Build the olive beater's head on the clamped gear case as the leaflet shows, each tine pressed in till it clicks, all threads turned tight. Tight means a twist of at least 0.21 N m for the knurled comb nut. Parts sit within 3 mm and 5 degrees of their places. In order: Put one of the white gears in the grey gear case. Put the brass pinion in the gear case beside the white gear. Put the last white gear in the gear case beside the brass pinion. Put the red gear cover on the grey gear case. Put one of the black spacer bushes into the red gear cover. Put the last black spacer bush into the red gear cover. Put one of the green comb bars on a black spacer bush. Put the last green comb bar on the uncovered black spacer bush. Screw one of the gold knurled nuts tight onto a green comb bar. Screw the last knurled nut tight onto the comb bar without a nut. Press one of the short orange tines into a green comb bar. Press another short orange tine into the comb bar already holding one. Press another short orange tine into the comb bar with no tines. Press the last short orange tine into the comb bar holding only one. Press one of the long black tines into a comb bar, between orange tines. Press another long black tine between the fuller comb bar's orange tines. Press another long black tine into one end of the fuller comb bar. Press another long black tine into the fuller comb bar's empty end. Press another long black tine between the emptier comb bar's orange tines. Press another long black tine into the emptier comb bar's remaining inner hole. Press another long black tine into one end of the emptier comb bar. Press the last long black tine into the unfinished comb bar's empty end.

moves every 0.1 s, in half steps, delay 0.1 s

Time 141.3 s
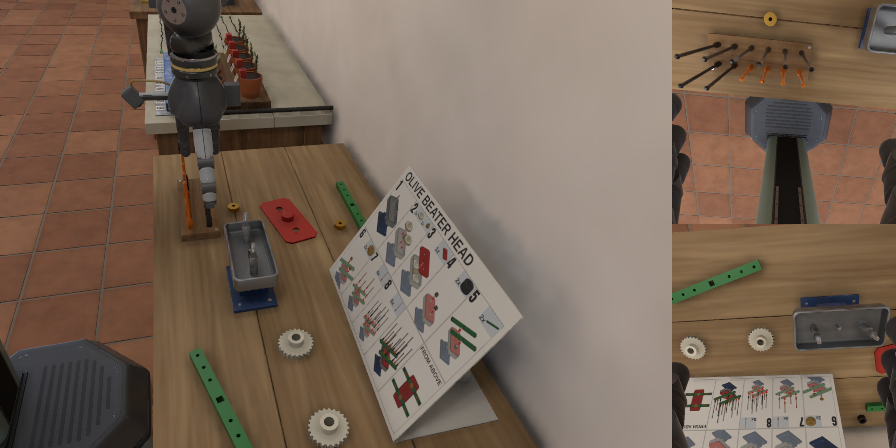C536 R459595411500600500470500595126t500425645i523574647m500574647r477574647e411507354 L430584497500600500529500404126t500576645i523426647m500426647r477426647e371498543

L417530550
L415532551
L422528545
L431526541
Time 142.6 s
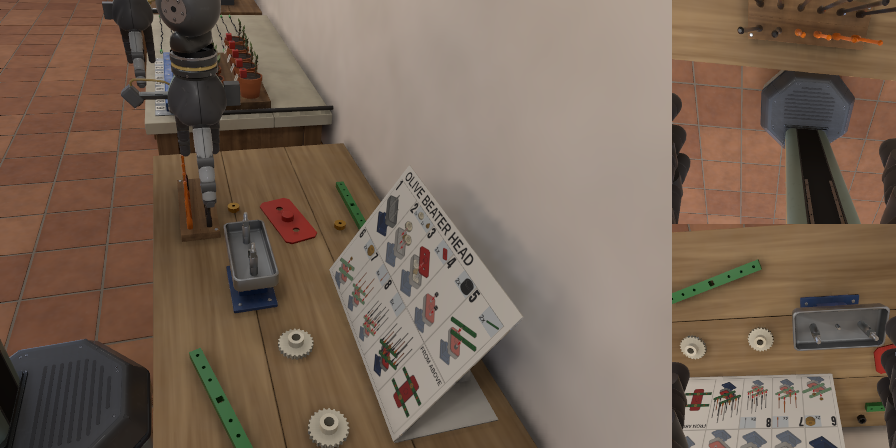C536 R458595411500600500470500595126t500425645i523574647m500574647r477574647e411507355 L402595515500600500530500404126t500576645i523426647m500426647r477426647e352505568

L496498500
hold
L496498500
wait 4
R497496497
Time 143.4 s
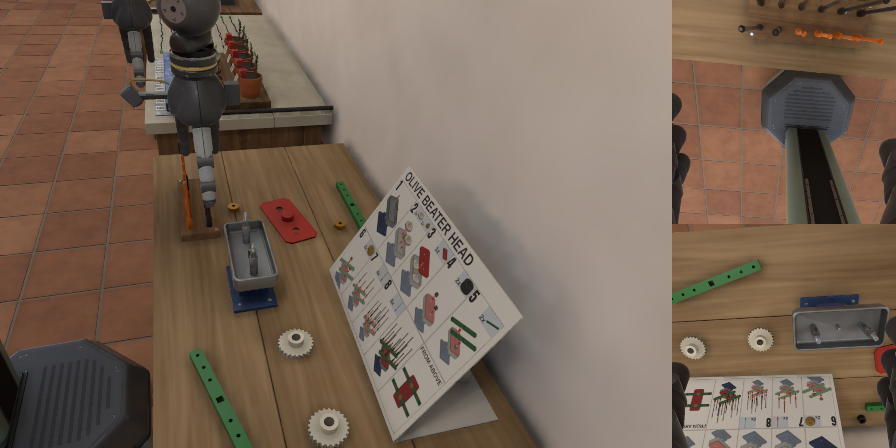C536 R458595411500600500470500595126t500425645i523574647m500574647r477574647e411507355 L402595515500600500529500404126t500576645i523426647m500426647r477426647e351505569

R499494493501502498500
R499490488501504498500
R500488485503504499500e489496491
R502486481503504497500e486494487
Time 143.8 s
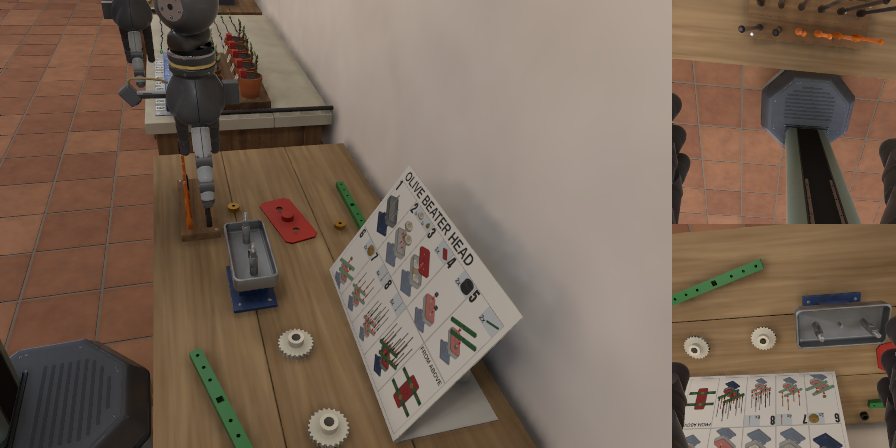C536 R459594409501600501472500596126t500425645i523574647m500574647r477574647e410508353 L402595515500600500530500404126t500576645i523426647m500426647r477426647e351505569

R502484477503506497500e483496484
R501484474505506498500e481498480
R500482471505506498500e479500479
R501480470506508496500e476502476
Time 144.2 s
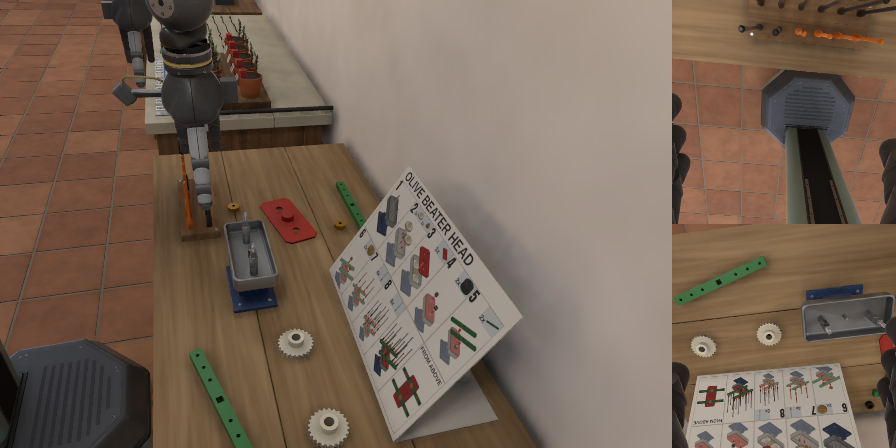C536 R460591404503600504476496597126t500425645i523574647m500574647r477574647e406507349 L402595515500600500530500404126t500576645i523426647m500426647r477426647e351505569

R499480469506508496500e474502475
R498480466508508497500e471504473
R496480465510508498500e470506471
R496480465511508496500e469510468
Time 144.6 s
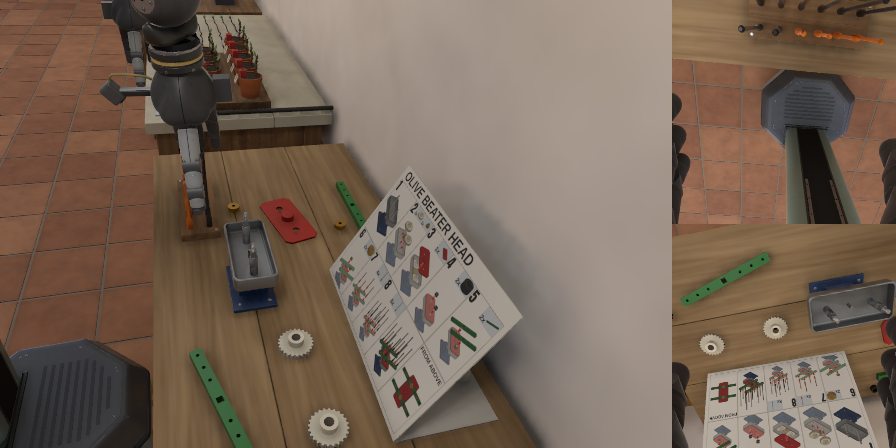C536 R460587397505599510482491598126t500425645i523574647m500574647r477574647e399508342 L402595515500600500530500404126t500576645i523426647m500426647r477426647e351505569

R494480466512508497500e467512467
R492482465512508497500e467516467
R491484467514508498500e467520467
R489488471516506499500e468524465
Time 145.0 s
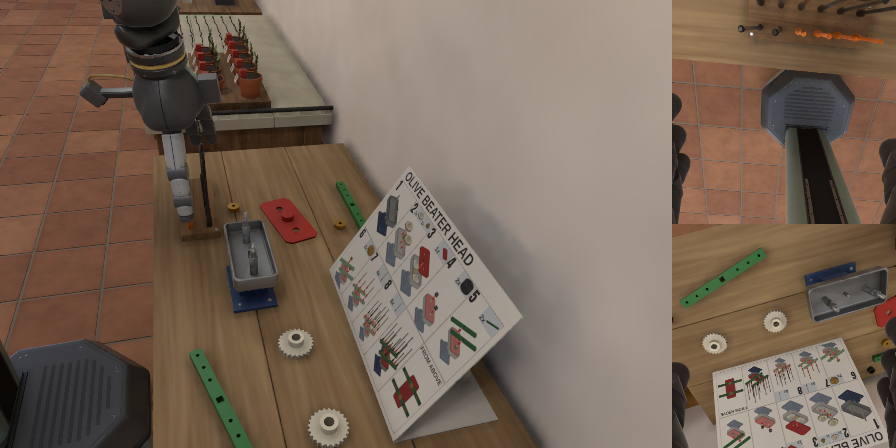C536 R459583389509598519487482597126t500425645i523574647m500574647r477574647e391511334 L402595514500600500529500404126t500576645i523426647m500426647r477426647e351505569

R490490473517504497500e468528465
R489490477519504498500e469532466
R486492483521504498500e473538468
R488494488521502498500e477542469
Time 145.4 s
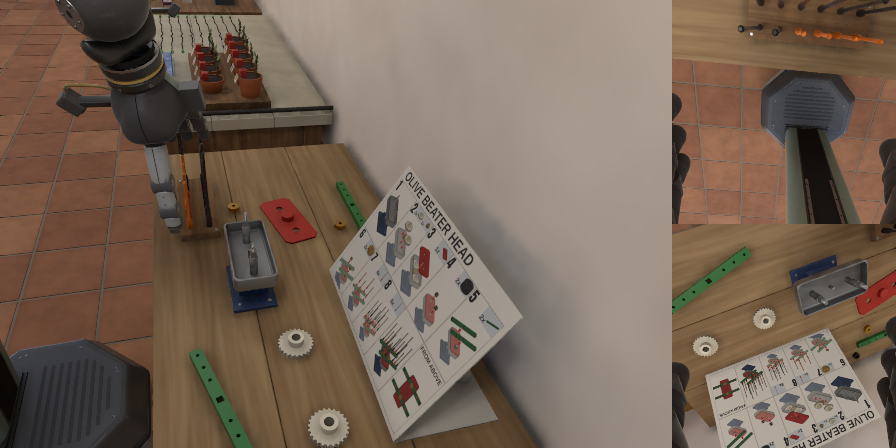C536 R457581384511594533490468594126t500425645i523574647m500574647r477574647e384518326 L402595514500600500530500404126t500576645i523426647m500426647r477426647e351505569

R487498494521500498500e480544471
R488498501523498497500e484548473
R490498508523494497500e489552475
R489500515523492497500e497556479
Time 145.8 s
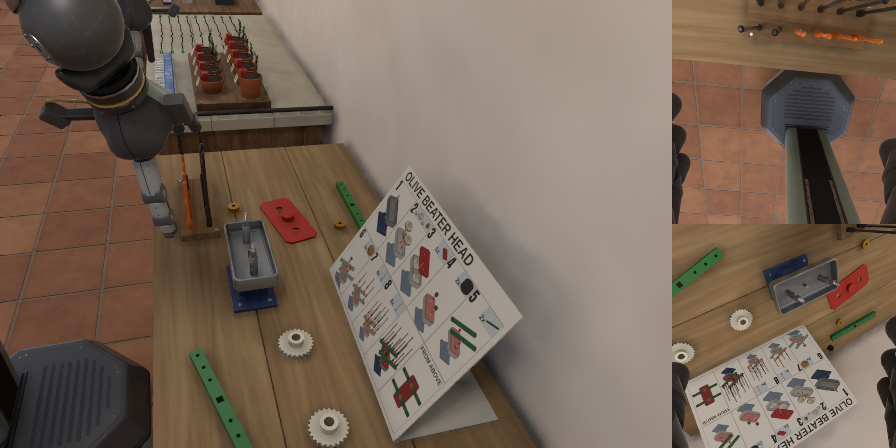C536 R455581384512586549489452587126t500425645i523574647m500574647r477574647e378528319 L402595514500600500530500404126t500576645i523426647m500426647r477426647e351505569

R488498521523490497500e500558480
R489496528523488497500
R490496535523486497500e513552491
R492496542524484496500e519556493
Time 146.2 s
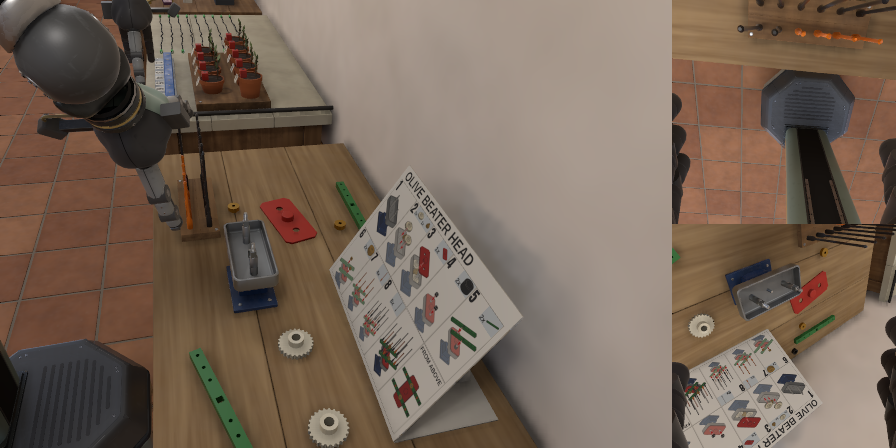C536 R454580389509576564481438576126t500425645i523574647m500574647r477574647e378540315 L402595514500600500529500404126t500576645i523426647m500426647r477426647e351505569

R492496547522484495500e525556498
R492496551520482496500e535552505
R493500554517478497500e544546509
R496506557515476496500
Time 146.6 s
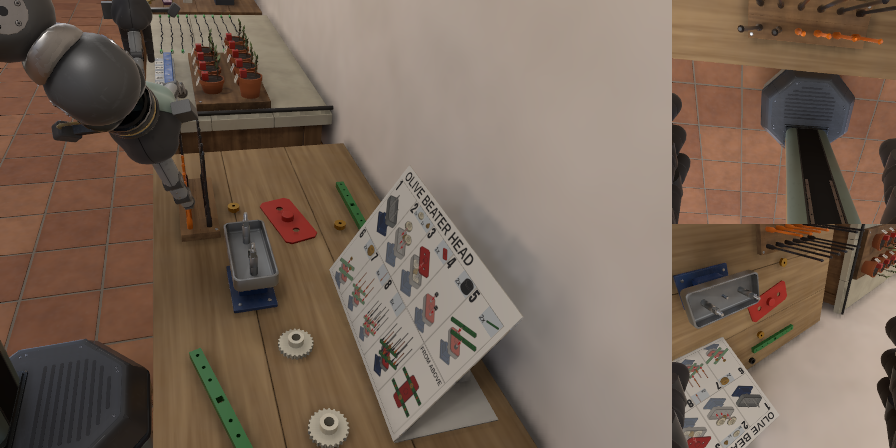C536 R453580400501565576469428562126t500425645i523574647m500574647r477574647e383552314 L402595514500600500530500404126t500576645i523426647m500426647r477426647e352505569

R497510560511478494500e552540517
R495514564507478494500e556534521
R494518566504476495500e560522528
R494520566501474494500e563508531
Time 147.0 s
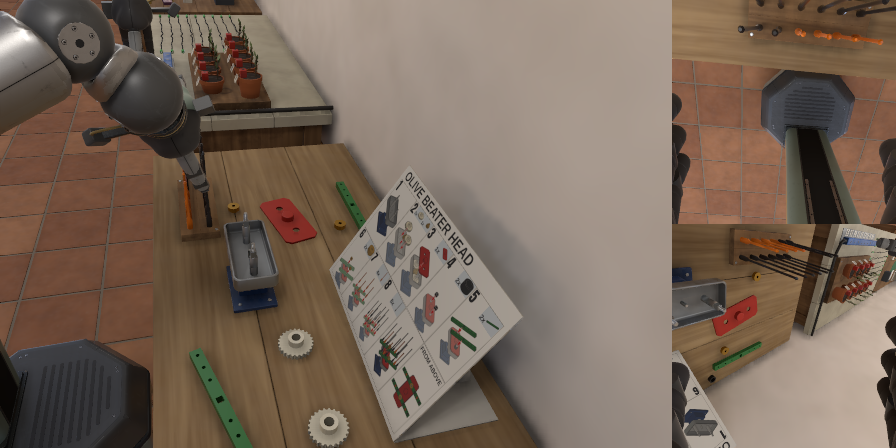C536 R452583413489559580457425550126t500425645i523574647m500574647r477574647e394560318 L402595514500600500530500404126t500576645i523426647m500426647r477426647e352505569

R492522565497474492500e562498533
R490524564495474491500e559494540
R490522559493474490500e559486540
R489520552490476489500e554480540
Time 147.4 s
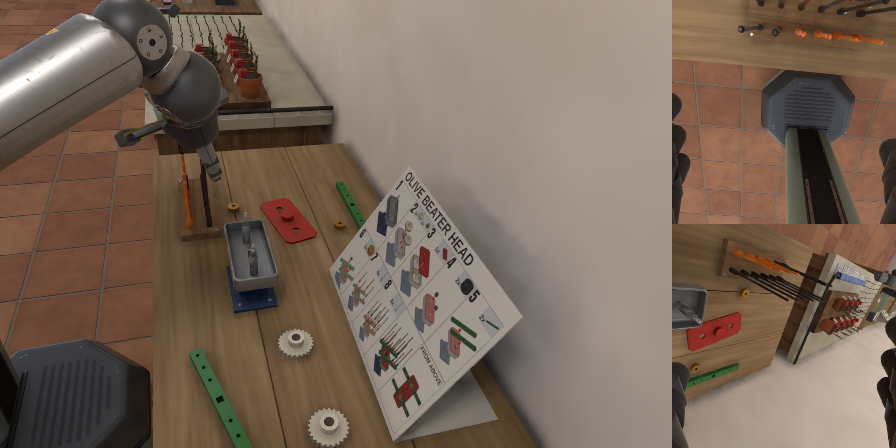C536 R450588427477562575443429541126t500425645i523574647m500574647r477574647e407561325 L402595514500600500530500404126t500576645i523426647m500426647r477426647e351505569

R490520546488476488500e550470540
R491520540486476487500e545462541
R492518532484478486500e539456544
R495518524481480485500e535454543
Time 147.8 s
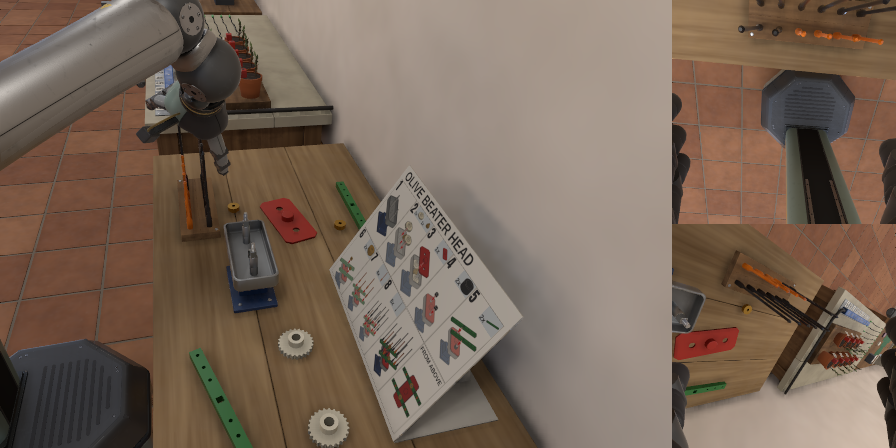C536 R449593436470571564430438536126t500425645i523574647m500574647r477574647e417554334 L402595514500600500530500404126t500576645i523426647m500426647r477426647e351505569

R500516515481482485500e527448541
R503512508481484485500e521442540
R504510500481486485500e515442540
R508508493479486484500e511442538
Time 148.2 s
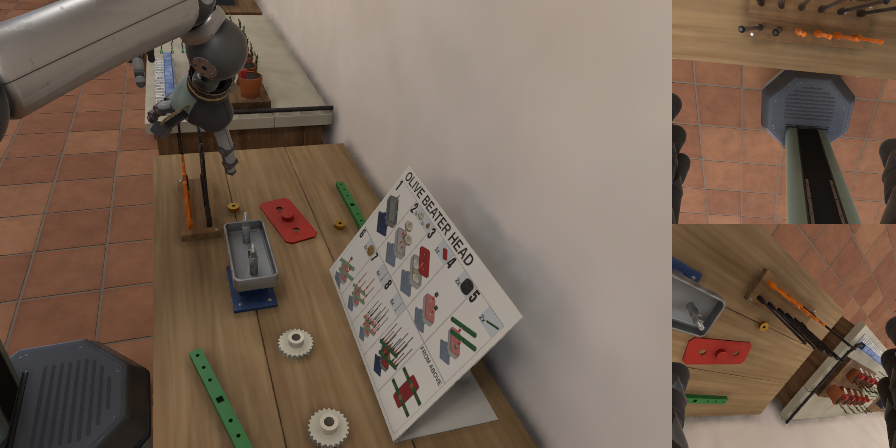C536 R450597438471582549419452534126t500425645i523574647m500574647r477574647e423543342 L402595515500600500529500404126t500576645i523426647m500426647r477426647e351505569

R513506486479488484500e506444536
R515502483478490485500e502444534
R517498477478492485500e498444534
R519496473479494484500e493446530
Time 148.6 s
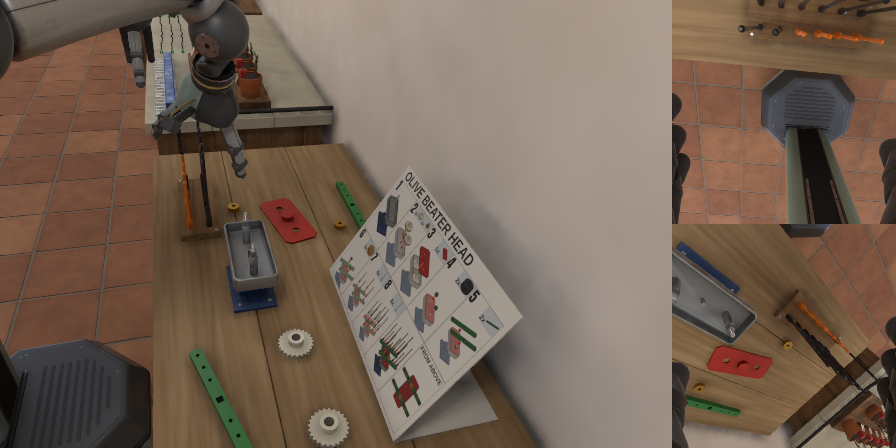C536 R453598434478592533412467533126t500425645i523574647m500574647r477574647e424531349 L402595515500600500529500404126t500576645i523426647m500426647r477426647e351505569

R519494469481496485500e490450526
R517490468482496487500e488452525
R518486466484496488500e488456525
R518486466484498488500e487460523
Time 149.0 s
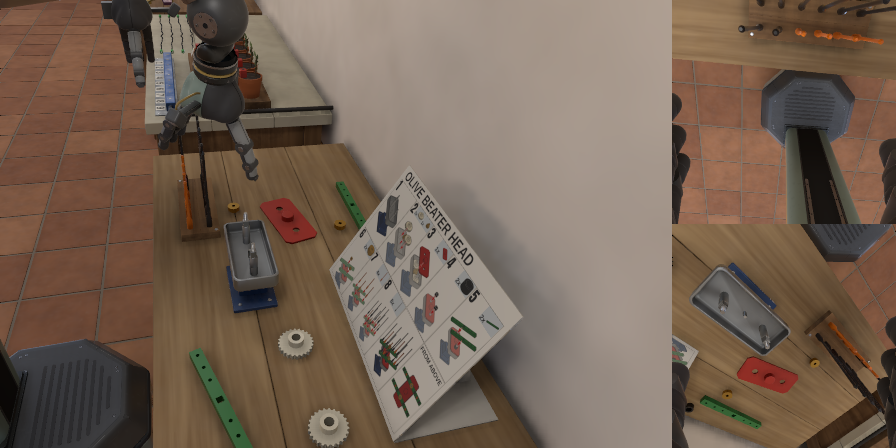C536 R458597427487597518408481534126t500425645i523574647m500574647r477574647e421520354 L402595515500600500530500404126t500576645i523426647m500426647r477426647e351505569

R517486468485500489500e488464521
R516484470486500491500e486466520
R513484473488500492500e487470518
R512484475489500491500e489476515
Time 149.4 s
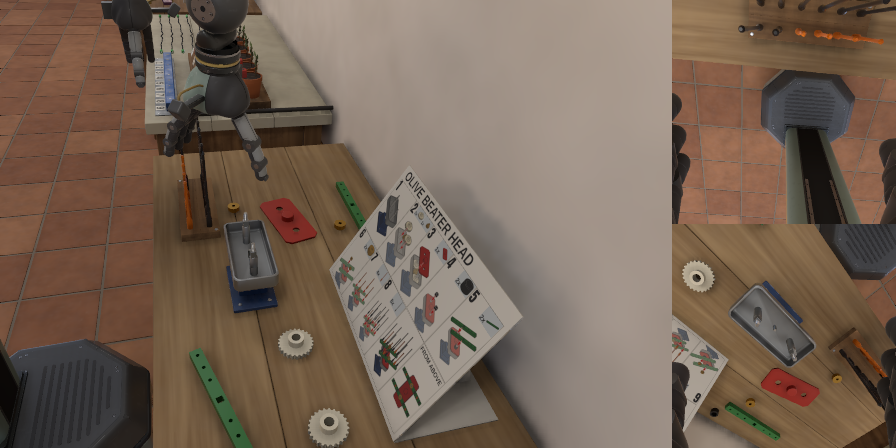C536 R463594420494599508407491535126t500425645i523574647m500574647r477574647e418512358 L402595515500600500530500404126t500576645i523426647m500426647r477426647e351505569

R508486477491500491500e490480513
R507488481492500494500e492484512
R505490485e495486511
R502492490496500498500
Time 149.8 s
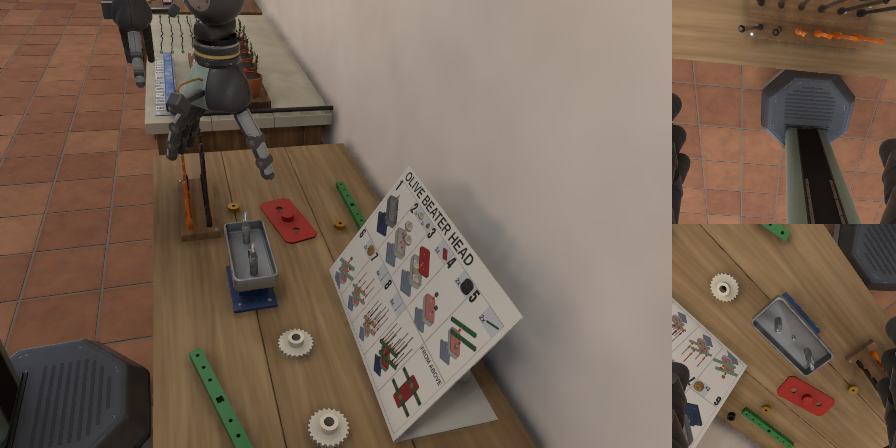C536 R465591415499600501406499535126t500425645i523574647m500574647r477574647e415507360 L402595515500600500529500404126t500576645i523426647m500426647r477426647e351505569

R501494494
hold
hold
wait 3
R494498499
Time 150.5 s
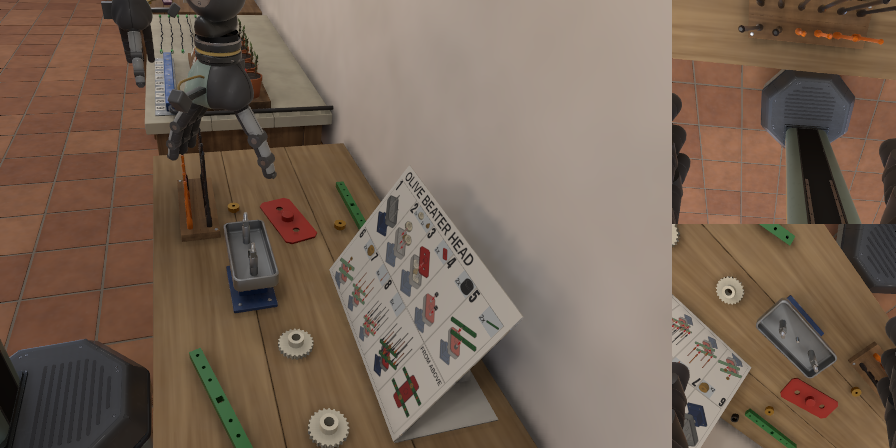C536 R466590414499600500406499535126t500425645i523574647m500574647r477574647e414506360 L402595515500600500529500404126t500576645i523426647m500426647r477426647e351505569

hold
hold
R497498501
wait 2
Ri500504498r500504498
Ri500513494r500513494
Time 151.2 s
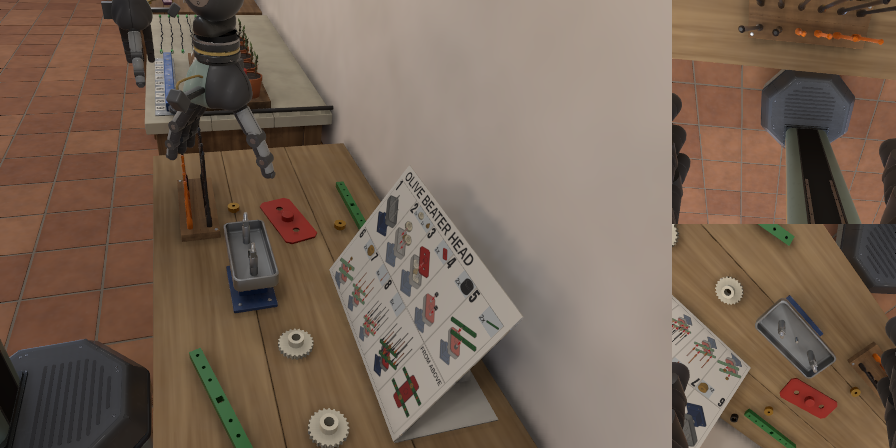C536 R465590414499600500406499535126t500425645i523574647m500574647r477574647e414506360 L402595515500600500530500404126t500576645i523426647m500426647r477426647e351505569

Ri500519490r500519490
Ri500524485r500524485
Ri500518487r500518487
hold
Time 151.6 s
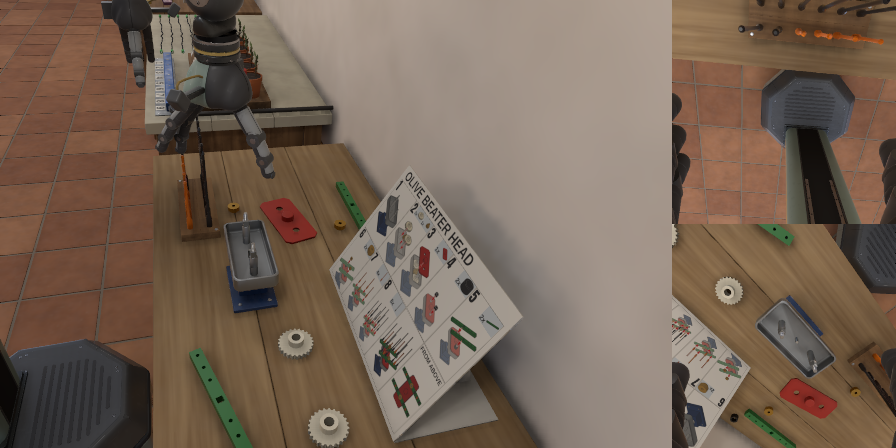C536 R465590414499600500406499535126t500425645i523594636m500574647r477594636e414506360 L402595515500600500530500404126t500576645i523426647m500426647r477426647e351505569

Ri500505496r500505496
hold
R498500499498502499500t500502500i500501499m500499500r500501499
R505516498498506499500t500505500m500495500
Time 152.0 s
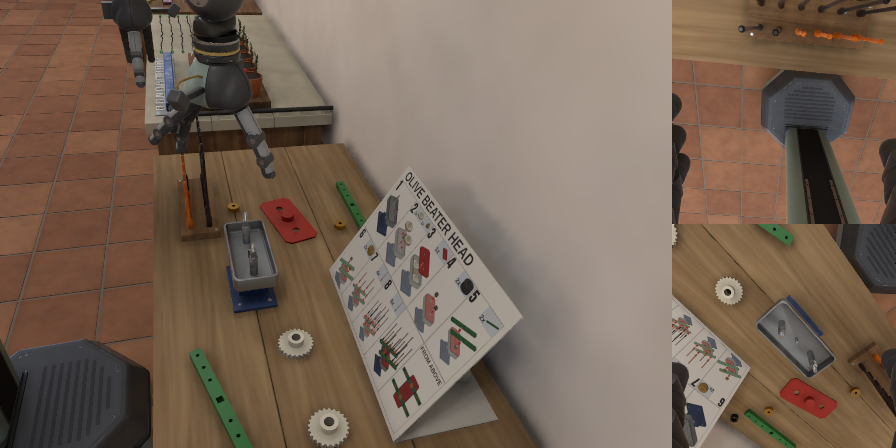C536 R465590414499600500406499535126t500424645i523603629m500574647r477603629e414506360 L402595515500600500530500404126t500576645i523426647m500426647r477426647e351505569

R513538495500510500500t500508500m500492500
R524564491500526500500t500510500m500490500
R534582489500544500500t500511500m500490500
R536592488500558500500t500509500m500489500
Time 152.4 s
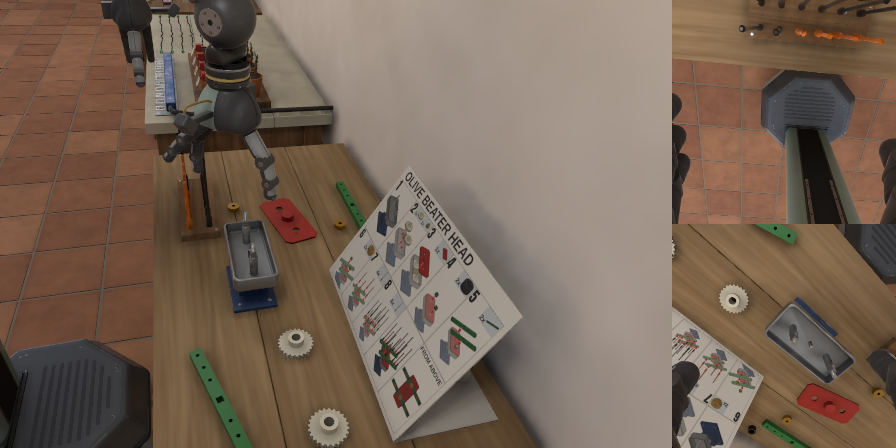C536 R470601412499600499413500549113t500433645i523602629m500564647r477602629e418510360 L402595515500600500530500404126t500576645i523426647m500426647r477426647e351505569

R537594486499568497500t500507500m500489500e545570499
R537594486499576497500t500506499m500489499
R537594486498582499500t500506499m500489499
R536592488500582500500t500507500m500489500e538576509
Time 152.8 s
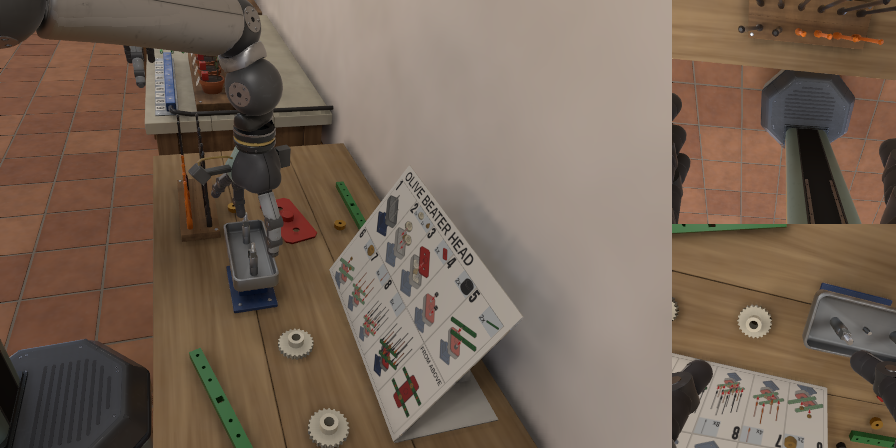C536 R478622409499600499449500586091t500442645i523602629m500551647r477602629e427524360 L402595515500600500530500404126t500576645i523426647m500426647r477426647e351505569

R536594488500584500500t500508500m500489500e535580510
R537596486498584499500t500508500m500488500
R536596488499578497500t500509500m500488500
R535596490499572497500t500509500m500495500
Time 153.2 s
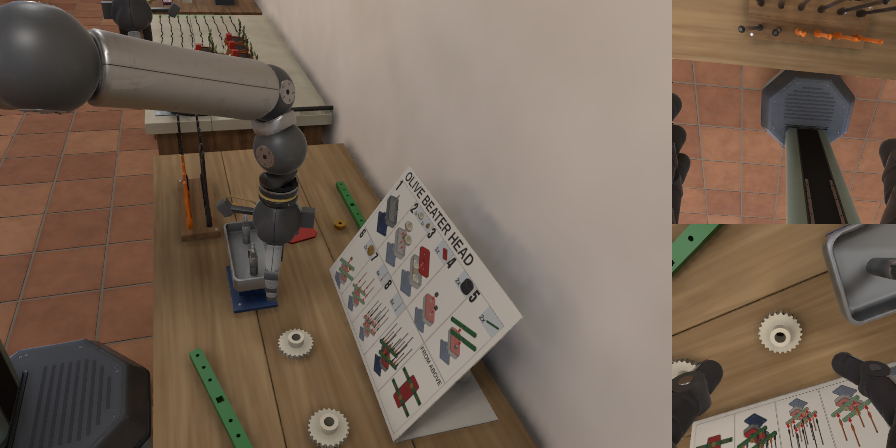C536 R487643407499600499509501600071t500449645i523602629m500538646r477602629e435540363 L402595515500600500530500404126t500576645i523426647m500426647r477426647e351505569

R534594489499564497500t500509500m500495500e522582523
R528584493501548498500t500509500m500498500e517572525
R521574492500534500500t500509500
R512556497501518498500t500501500m500499500
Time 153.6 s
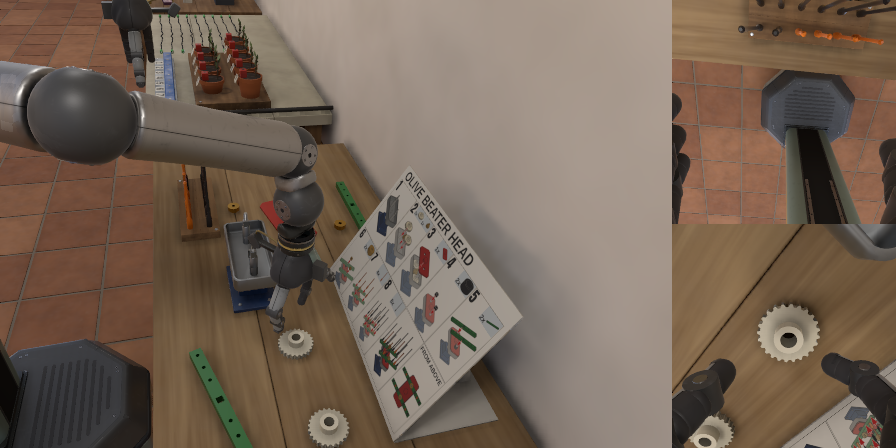C536 R494663405499600499550501587056t500459645i523602629m500533646r477602629e439556368 L402595515500600500530500404126t500576645i523426647m500426647r477426647e351505569

R504538500t500509498i500499502m500484496r500499502
R500520500t500501500i500501500m500499500r500501500
Rt500504500
R498498499t500502501
